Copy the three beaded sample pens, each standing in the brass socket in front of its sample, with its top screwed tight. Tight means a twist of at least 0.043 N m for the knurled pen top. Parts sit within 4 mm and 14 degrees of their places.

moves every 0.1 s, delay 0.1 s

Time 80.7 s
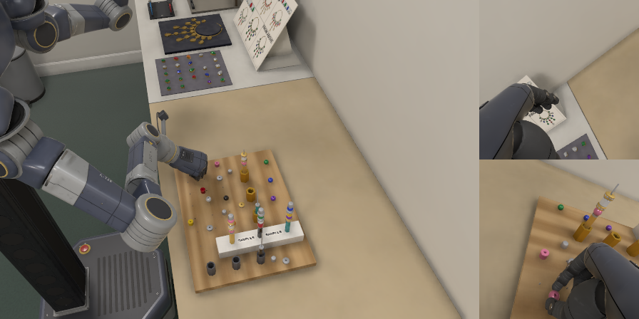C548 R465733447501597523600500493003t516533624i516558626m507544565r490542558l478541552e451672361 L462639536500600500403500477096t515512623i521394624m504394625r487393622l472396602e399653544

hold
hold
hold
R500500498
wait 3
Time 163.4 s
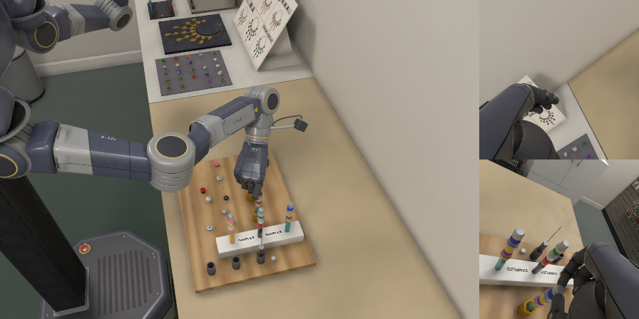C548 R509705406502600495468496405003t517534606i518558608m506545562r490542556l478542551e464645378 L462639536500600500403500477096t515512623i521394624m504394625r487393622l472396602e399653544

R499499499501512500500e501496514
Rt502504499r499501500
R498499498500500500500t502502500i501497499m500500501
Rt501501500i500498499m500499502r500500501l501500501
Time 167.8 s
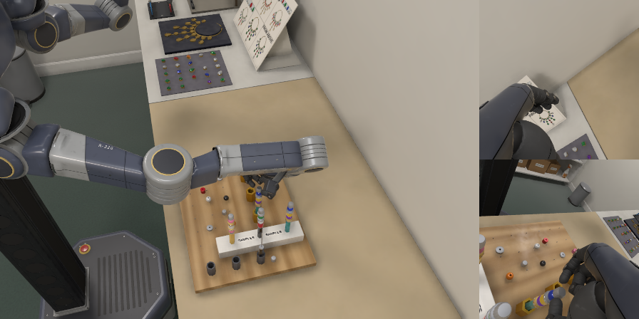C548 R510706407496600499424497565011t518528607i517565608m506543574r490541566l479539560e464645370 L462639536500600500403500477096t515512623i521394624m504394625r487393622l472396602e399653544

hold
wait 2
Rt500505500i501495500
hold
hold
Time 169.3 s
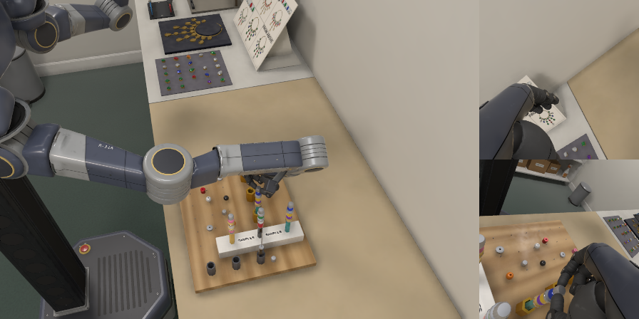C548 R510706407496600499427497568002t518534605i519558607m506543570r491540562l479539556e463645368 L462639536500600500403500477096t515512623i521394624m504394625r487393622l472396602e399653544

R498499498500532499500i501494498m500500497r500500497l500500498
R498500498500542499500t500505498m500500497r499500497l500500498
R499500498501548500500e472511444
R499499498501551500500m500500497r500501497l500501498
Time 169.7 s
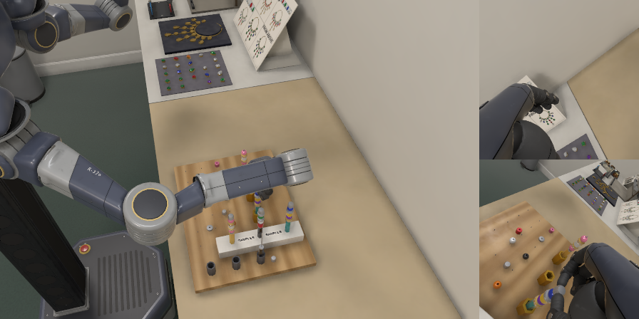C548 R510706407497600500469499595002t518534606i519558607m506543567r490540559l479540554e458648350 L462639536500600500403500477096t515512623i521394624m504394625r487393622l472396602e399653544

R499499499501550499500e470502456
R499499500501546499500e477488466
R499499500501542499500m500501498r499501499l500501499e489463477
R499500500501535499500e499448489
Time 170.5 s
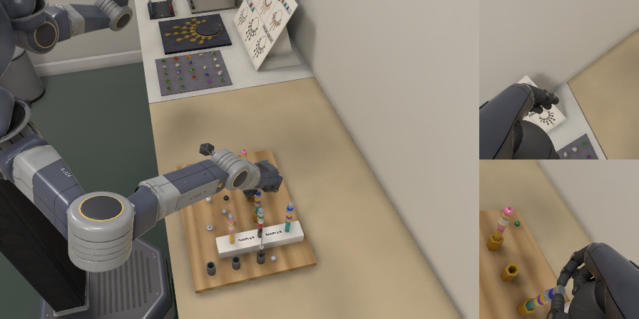C548 R510706406500600503573498569003t517534606i519558608m506545563r490542556l478542551e446627328 L462639536500600500403500477096t515512623i521394624m504394625r487393622l472396602e399653544

R498500499501521500500
R499500500500522500500
R499500500500523500500
R499500500501523500500e506510505
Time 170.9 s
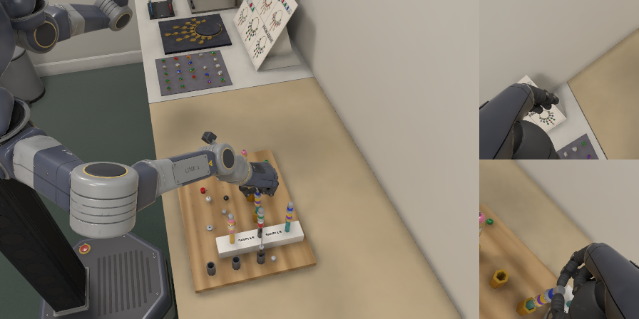C548 R510706406502600503593497538003t517534606i519558608m506545562r490543556l478542551e450617335 L462639536500600500403500477096t515512623i521394624m504394625r487393622l472396602e399653544

R500500499500525500500
R500500499500536500500e514515516
R499500500500547499500e521516529
R498500500500551499500e524514540
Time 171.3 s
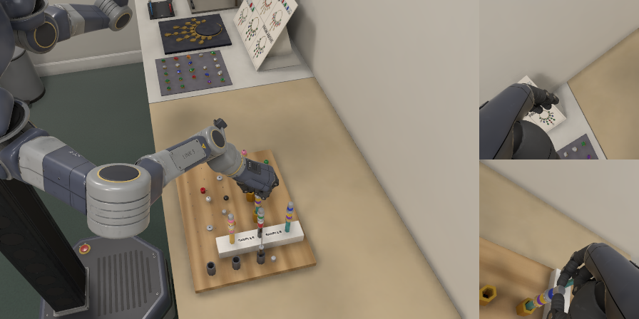C548 R510706406504600503599497485003t517534606i519558608m506545562r490543556l478542551e455622342 L462639536500600500403500477096t515512623i521394624m504394625r487393622l472396602e399653544

R499500500500553500500
R499499500500553500500e519518545
R497500499499553501500
R497500499499553501500e512517546
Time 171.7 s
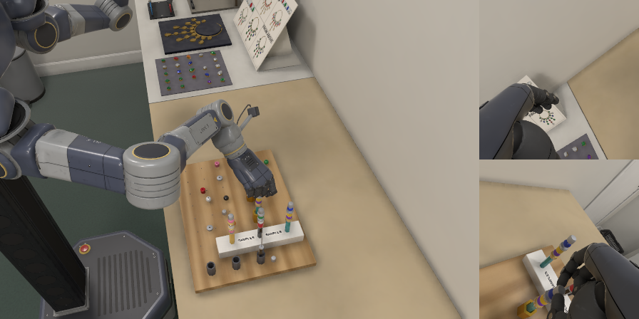C548 R510705406506600500566496425003t517534606i519558608m506545562r490543556l478542551e462627355 L462639536500600500403500477096t515512623i521394624m504394625r487393622l472396602e399653544

R497499500500552501500
R498499500500552500500t502504499i501493496r500501500
R497500500500551500500
R497500500500543500500e500512535
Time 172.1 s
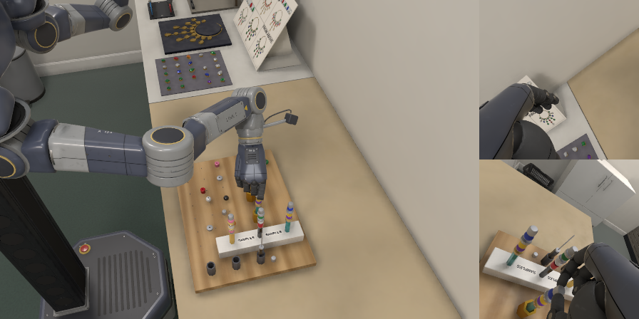C548 R510705406503600496491496401003t518534606i519558608m506545562r490543556l478542551e465635374 L462639536500600500403500477096t515512623i521394624m504394625r487393622l472396602e399653544

R498500499500532500500
R499499499501518500500
hold
hold
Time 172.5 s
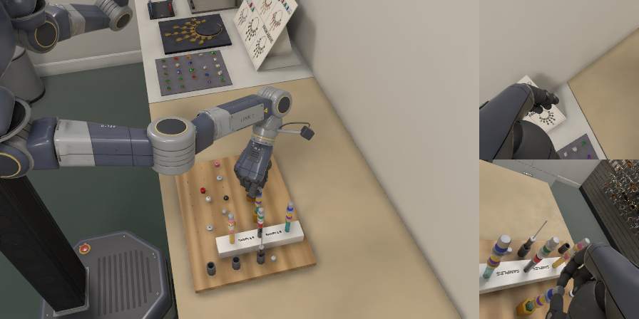C548 R509706406501600495452496412003t519533606i519558608m506545562r490543556l478542551e464639384 L462639536500600500403500477096t515512623i521394624m504394625r487393622l472396602e399653544

hold
hold
hold
R500500498
hold
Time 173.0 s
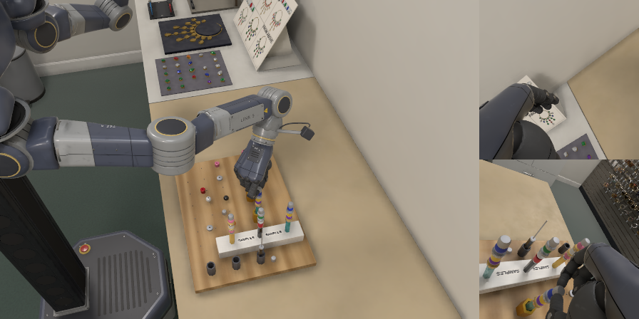C548 R509706406501600496452497412003t519533606i519558608m506545562r490543556l478542551e464639384 L462639536500600500403500477096t515512623i521394624m504394625r487393622l472396602e399653544

hold
hold
Rt500503499i501497498
R499499499500498500500t500501500i500499500
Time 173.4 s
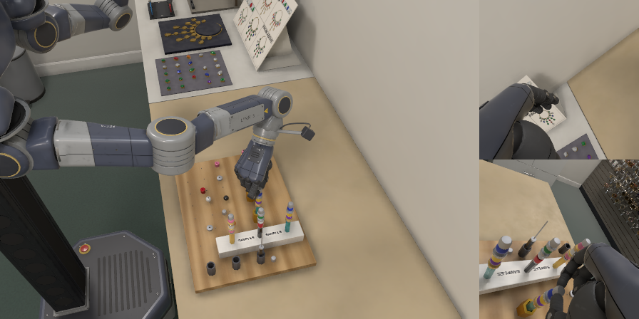C548 R509706406501600496452497412003t519533606i519558608m506545562r490543556l478542551e464639384 L462639536500600500403500477096t515512623i521394624m504394625r487393622l472396602e399653544

R499499499500487500500t500498500i500502500
R499499498500473500500t500496501i499503500
R498500498500461500500t500495500i499504499e501488474
R499500498500453500500t499495500i499505500m500499503r500499502l500499501
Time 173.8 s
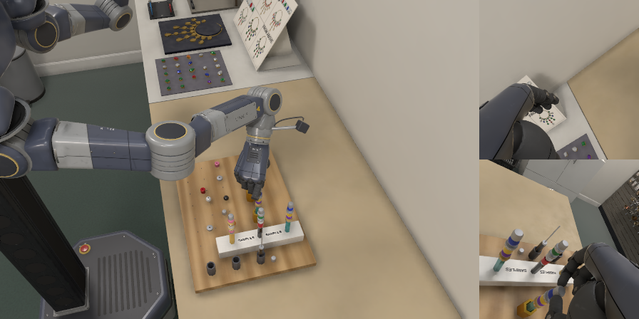C548 R510706406502600496480496402007t519531607i518560608m506545562r490543556l478542551e465638380 L462639536500600500403500477096t515512623i521394624m504394625r487393622l472396602e399653544

R499499497500449500500t499499499m500499506r500500504l501497503e498482464
R499499498500448500500m500500507r500499504l500499504
R499499499500449500500i500501500m500500506r500497504l500499503e491481461
R499499499500449501500m500500505r500497504l501499506
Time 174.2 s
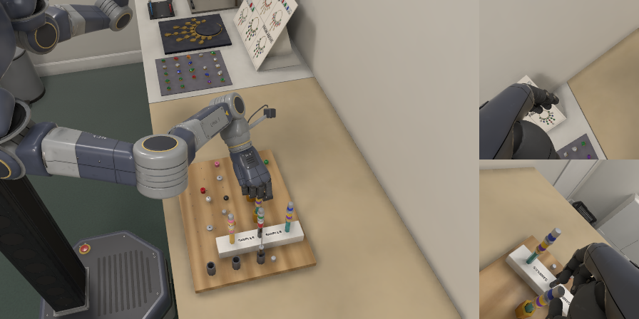C548 R510706405505600498555496417011t518528606i518565608m506544569r490542560l478540554e464630363 L462639536500600500403500477096t515512623i521394624m504394625r487393622l472396602e399653544

R499500499500448501500m500499504r500499504l501499505e483485456
R500500500501448500500m500499503r500500504e480486458
R500499500501449500500m500500502r500500502
R500499500501451500500m500500501r500500502e479487469
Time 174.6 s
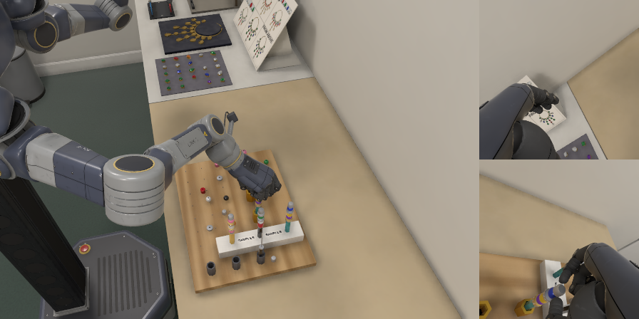C548 R510706406504600501598497482010t518529606i518565608m506543573r490540565l479539559e457623345 L462639536500600500403500477096t515512623i521394624m504394625r487393622l472396602e399653544

R501500500501461500500
R501499500501473500500
R501499500501478500500e497485501
R500499500500479500500e498486502
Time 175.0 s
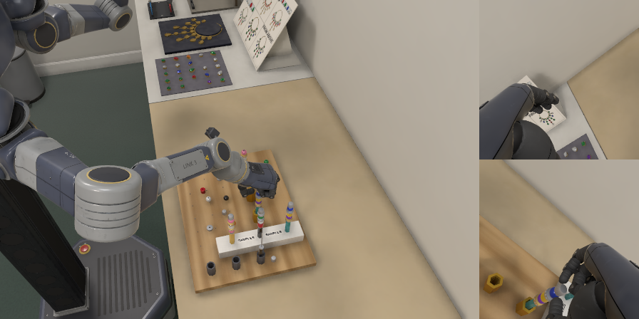C548 R510706406502600503593497536010t518529606i518565608m506543574r490540566l479539559e450618335 L462639536500600500403500477096t515512623i521394624m504394625r487393622l472396602e399653544

R500498500500479500500e497503495
R500499499500479500500e495520487
R500499499501479500500e492537481
R499500500501479500500e491547482
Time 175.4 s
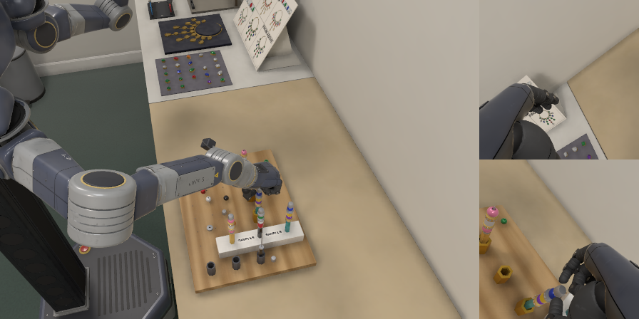C548 R511706406501600503577497564010t518529606i518565608m506543574r490540566l479539559e448618332 L462639536500600500403500477096t515512623i521394624m504394625r487393622l472396602e399653544

R499500501500479500500e493548490
R500499501499478500500e496547498
R500500501499471500500e500551508
R499500501500463500500e506549519
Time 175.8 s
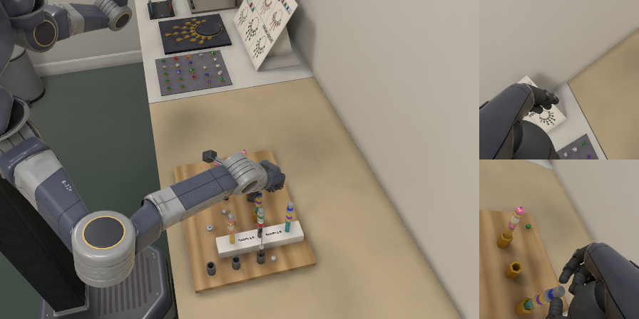C548 R511706406499600503551498586010t518529606i518565608m506543574r490540566l479539559e445638327 L462639536500600500403500477096t515512623i521394624m504394625r487393622l472396602e399653544

R498500500500457500500
R497501501500451500500
R498499502500449500500
R498499501499449500500
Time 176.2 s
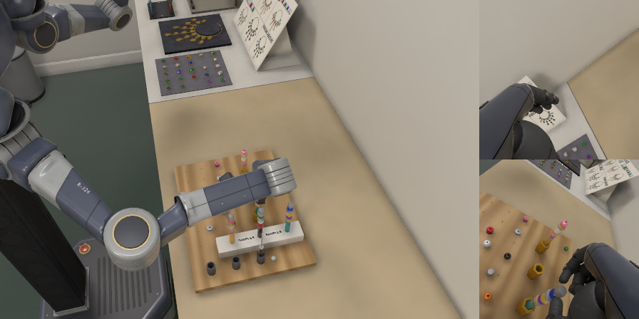C548 R510706406497600503485497599010t518529606i518565608m506543574r490540566l479539559e451651339 L462639536500600500403500477096t515512623i521394624m504394625r487393622l472396602e399653544

R498499501499453500500
R498498501499461500500
R498497500499473499500
R498497499499487499500
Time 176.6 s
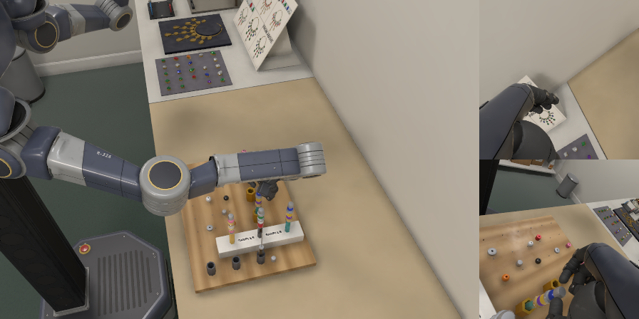C548 R510706407495600501429496570010t518529606i518565608m506543574r490540566l479539559e462647365 L462639536500600500403500477096t515512623i521394624m504394625r487393622l472396602e399653544

hold
hold
hold
Rt500505500i501495500
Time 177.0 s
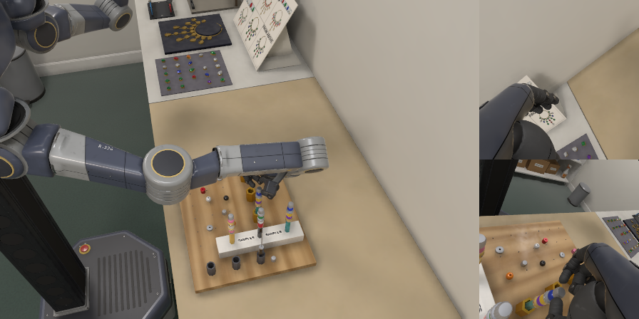C548 R510706407496600500424497565010t518529606i518565608m506543574r490540566l479539559e463645370 L462639536500600500403500477096t515512623i521394624m504394625r487393622l472396602e399653544

hold
Ri500495500
Ri500495500
Ri500495500
Rt500499500i500498499
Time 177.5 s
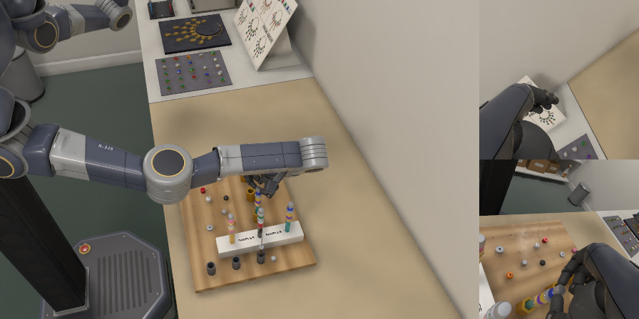C548 R510706407496600500424497565003t518533606i518560608m506543574r490540566l479539559e463645371 L462639536500600500403500477096t515512623i521394624m504394625r487393622l472396602e399653544

Rt501502498i501497497m500500498r500500498l500500498
Rt501505497i501496496m500500497r500500497
R498500499500506500500i501496497m500500497l501500497
R499500499500518500500t500506498i501494498m500500497r500500497e494503472
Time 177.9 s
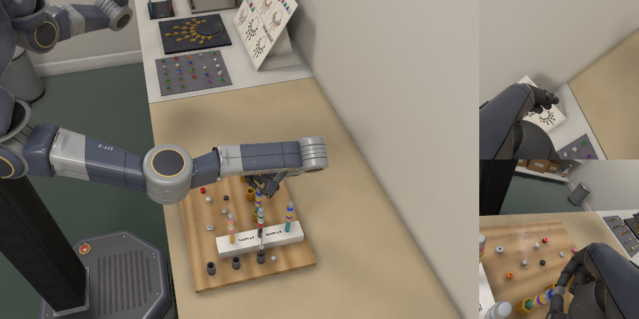C548 R510706407496600500424497565003t518533606i519558607m506544572r490540564l479539558e463645371 L462639536500600500403500477096t515512623i521394624m504394625r487393622l472396602e399653544

R499500498500531500500t500505498m500500497r500500497l501501498
R498500497500542500500m500500497l500500498
R499500497500549499500m500500497r500500497l500500498e472513441
R499500498501552499500
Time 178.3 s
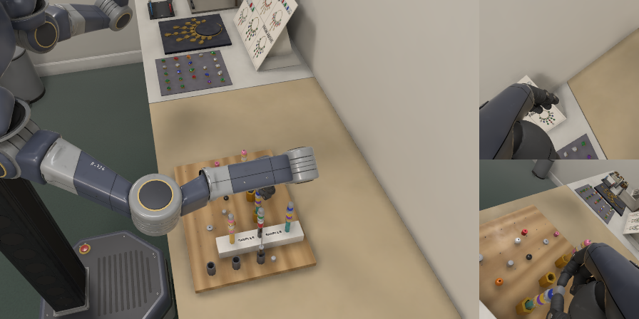C548 R510706407496600501468498595002t518534606i519558607m506544568r490540561l479540555e455650344 L462639536500600500403500477096t515512623i521394624m504394625r487393622l472396602e399653544

R499500499501550499500m500500497r500501497l500501498e469505456
R499500499501545499500
R499500499501541500500m500500497r500501498l500501498
R499501499500537500500e491481484
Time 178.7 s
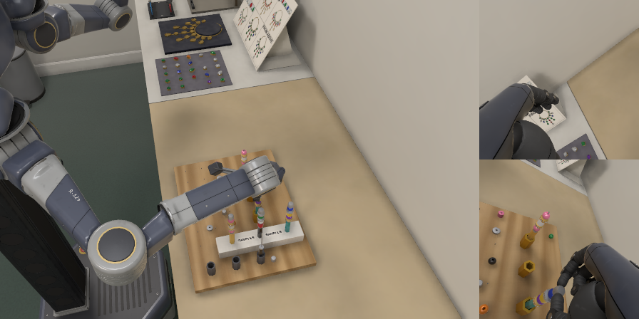C548 R510705406498600503532498595002t518534606i519558608m506544565r490541558l479540553e445650331 L461639536500600500403500477096t515512623i521394624m504394625r487393622l472396602e399653544

R499501499500533499500m500501498r499501498l500501499e496481490
R498501499500532500500e498489495
R498501499500532500500
R499501499500533500500r500502499l500501499
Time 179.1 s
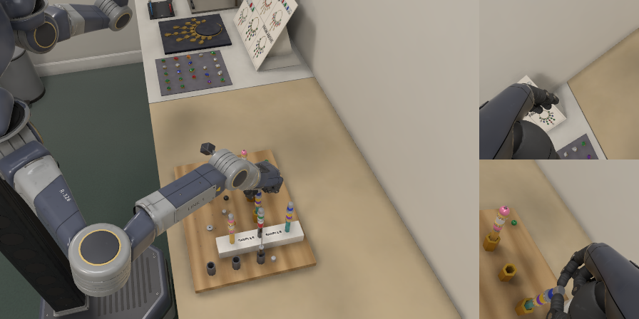C548 R510705406500600503576497565003t518534606i519558608m506544563r490542556l478541551e443644326 L462639536500600500403500477096t515512623i521394624m504394625r487393622l472396602e399653544

R499501499500535500500
R499501499500538500500
R499501499500545500500e519514527
R499500499499551500500
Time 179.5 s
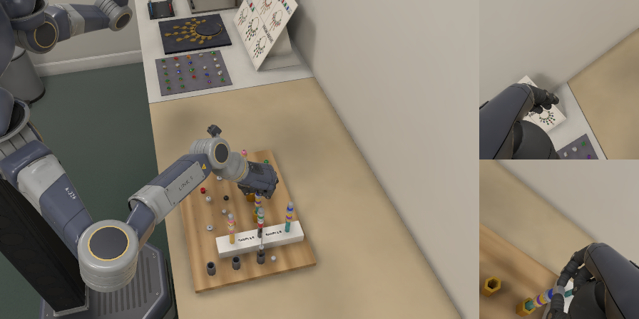C548 R510705406502600504598497518003t518534606i519558608m506545563r490543556l478542551e445647329 L462639536500600500403500477096t515512623i521394624m504394625r487393622l472396602e399653544

R499500500499553500500e528511546
R499501500499553500500
R498500499499553500500
R497500499499553501500e517509553
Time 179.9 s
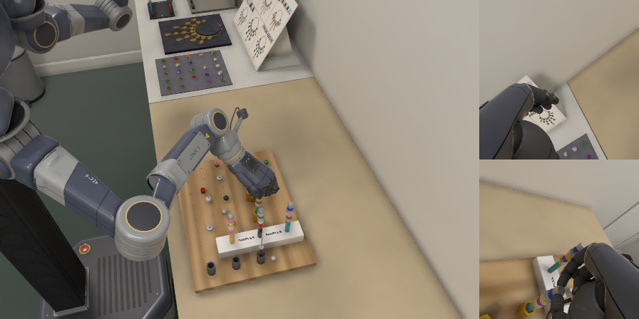C548 R510705406505600501576497435003t518534606i519558608m506545563r490543556l478542551e457653353 L462639536500600500403500477096t515512623i521394624m504394625r487393622l472396602e399653544

R497500499499553501500
R496501500499553501500e512494550
R496502500500553501500e514474546
R497501500500549501500e511468541
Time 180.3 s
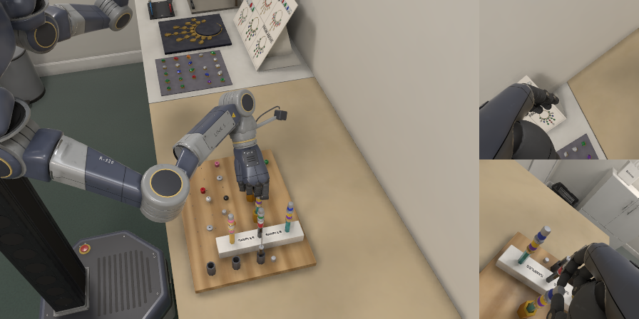C548 R510706405504600497515497401003t518534606i519558608m506545563r490543556l478542551e461653369 L462639536500600500403500477096t515512623i521394624m504394625r487393622l472396602e399653544

R498500500500541501500e505476536
R499500500501529500500e502485526
R498500499501514500500
R498500499
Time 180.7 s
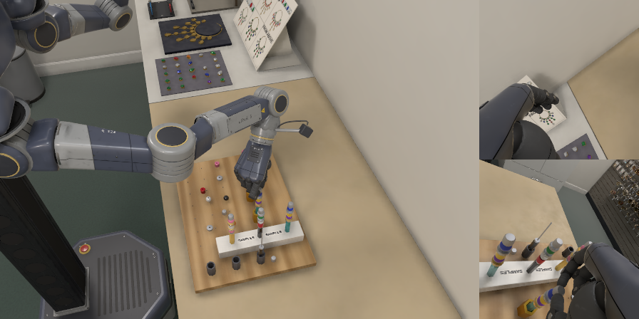C548 R510706406502600495455496411003t518534606i519558608m506545563r490543556l478542551e464642383 L462639536500600500403500477096t515512623i521394624m504394625r487393622l472396602e399653544

hold
hold
hold
Ri501495498
R499500499500497500500t500502499i500498499
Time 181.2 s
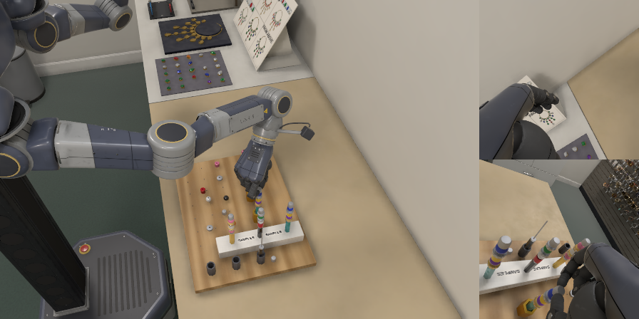C548 R509706406501600495452497412003t518534606i519558608m506545563r490543556l478542551e464642384 L462639536500600500403500477096t515512623i521394624m504394625r487393622l472396602e399653544

R499500498500486500500t500499500i500501500
R499500498500473500500t500498500i500502500
R499500497500459500500t500496501i500503500e501491471
R499499497500450500500t500495501i500504500
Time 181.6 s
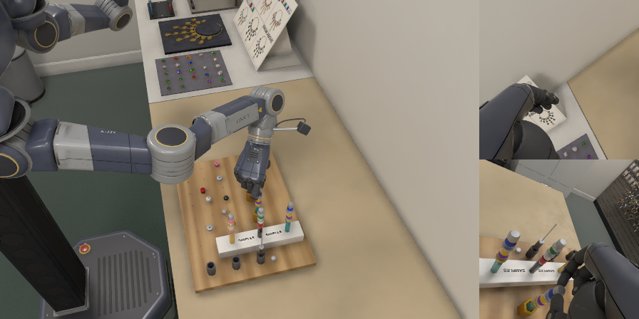C548 R509706406502600495472496404004t518533606i518560608m506545563r490543556l478542551e464641379 L462639536500600500403500477096t515512623i521394624m504394625r487393622l472396602e399653544

R499499497500447500500t500497500i499504500m500500501r500499501l500499501e497484461
R499500498500446500500i499503500m500499505r500498504l500498503
R499500499500446501500m500498507l501498505e490481457
R500499499500446501500i500501500m500498508r500498506l501497504
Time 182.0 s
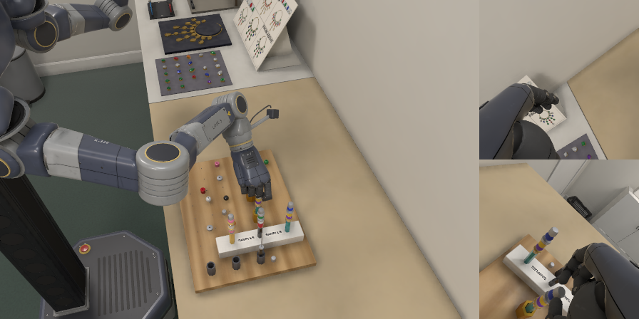C548 R510706405505600499559496420010t518529606i518564608m506544566r490542558l478541552e462632356 L462639536500600500403500477096t515512623i521394624m504394625r487393622l472396602e399653544

R500499499500446500500t499500500m500500506r500500504l501499505e481484455
R500499500501446500500m500501504r500500503
R500500500501449501500r500500502l500501503e477489462
R500500500501453500500r500500502l500500502e481485474
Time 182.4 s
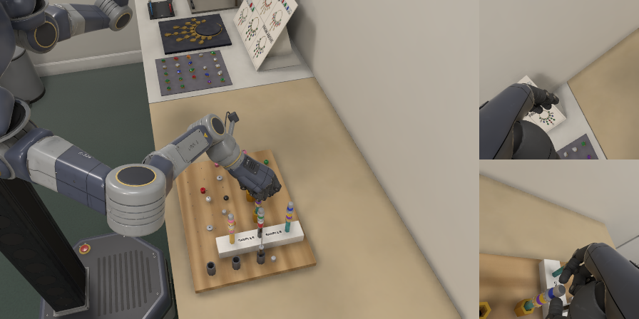C548 R510706405504600501598497480010t517529606i518565608m506543573r490541563l479539557e455627341 L462639536500600500403500477096t515512623i521394624m504394625r487393622l472396602e399653544

R500499500501462500500m500500501r500500502
R501498500501472500500r500500502e493482495
R502498500501478500500
R501499500501480500500r500499501
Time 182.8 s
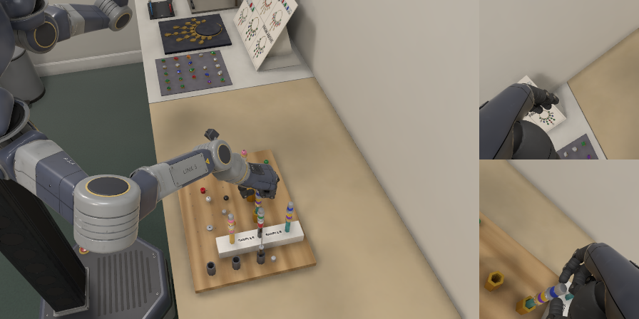C548 R510706406501600503590497543010t517529606i518565608m506543574r490541565l478539559e449618333 L462639536500600500403500477096t515512623i521394624m504394625r487393622l472396602e399653544

R500499499500480500500
R500499500500479500500e495525488
R500499501500477500500e492548483
R499500500500476500500e492554488
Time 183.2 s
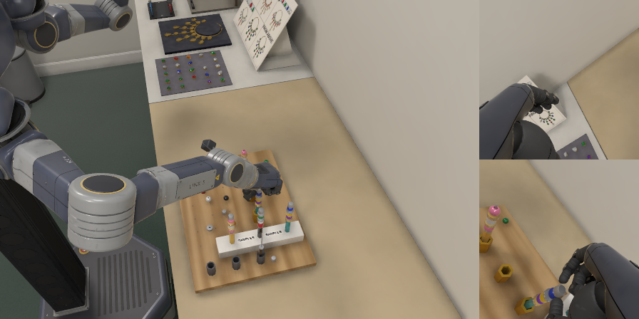C548 R511706406500600503576498565010t517529606i518565608m506543574r490540566l478539559e448622331 L462639536500600500403500477096t515512623i521394624m504394625r487393622l472396602e399653544

R499499500501475500500e495549497
R499499501500473499500e499545506
R499500501499465499500e506549520
R499500501499456500500
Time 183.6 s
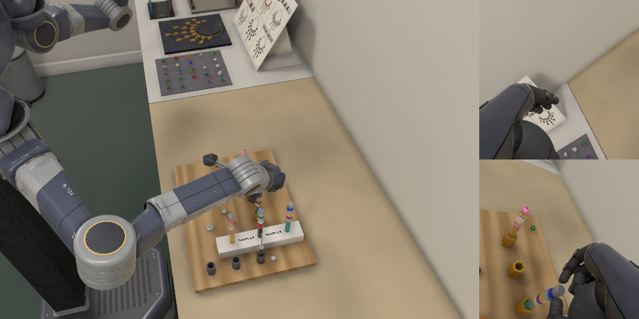C548 R511706406499600504546497589010t517529606i518565608m506543574r490540566l478539559e445643328 L462639536500600500403500477096t515512623i521394624m504394625r487393622l472396602e399653544

R498501501500456501500
R499499501500462500500
R498499501500476500500
R498498500500491500500
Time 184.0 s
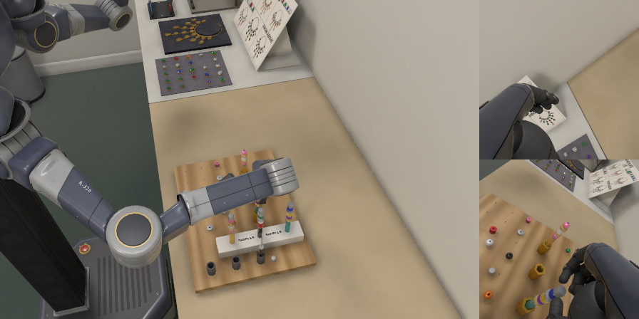C548 R511706407497600503481497598010t517529606i518565608m506543574r490540566l478539559e454651344 L462639536500600500403500477096t515512623i521394624m504394625r487393622l472396602e399653544

hold
hold
hold
hold
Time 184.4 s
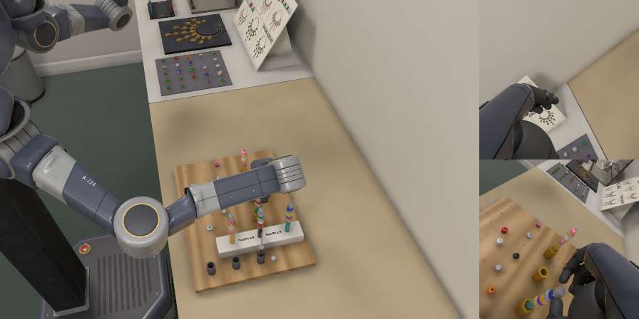C548 R510706407496600503477497597010t517529606i518565608m506543574r490540566l478539559e454651345 L461639536500600500403500477096t515512623i521394624m504394625r487393622l472396602e399653544

R499500500
R499501500
R499501500
hold
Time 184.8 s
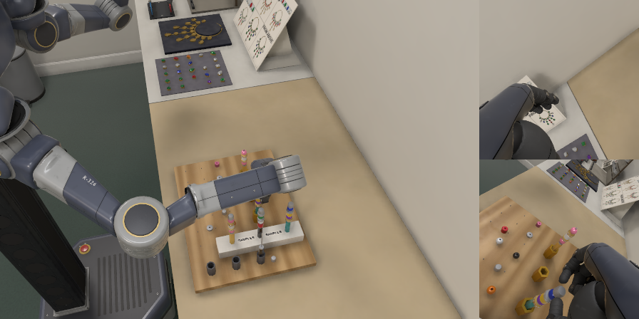C548 R510706407496600502477497597010t517529606i518565608m506543574r490540566l478539559e454651345 L462639536500600500403500477096t515512623i521394624m504394625r487393622l472396602e399653544

hold
R500499500
hold
hold
hold
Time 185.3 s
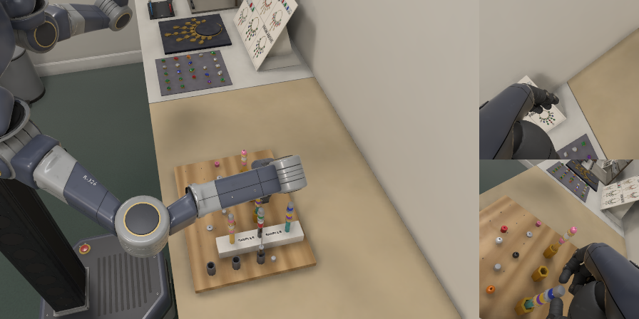C548 R511706407496600502477497597010t517529606i518565608m506543574r490540566l478539559e455651345 L462639536500600500403500477096t515512623i521394624m504394625r487393622l472396602e399653544

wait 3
R498499500
hold
hold
Rt500504500i500496500
Rt500505500i500495500
Ri500495500
Ri501495500
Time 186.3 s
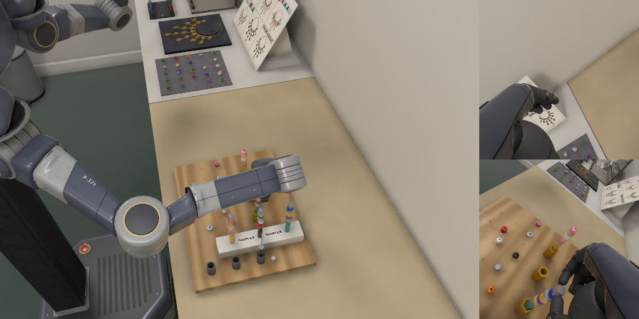C548 R511706407496600502477497597005t517532606i518561608m507543574r490540566l478539559e455651345 L462639536500600500403500477096t515512623i521394624m504394625r487393622l472396602e399653544

Ri500495500
Rt500497500i500499500
Rt501500499i501498498m500500499r500500499l501500499
Rt501504498i501496497m500500497r500500497l501500497
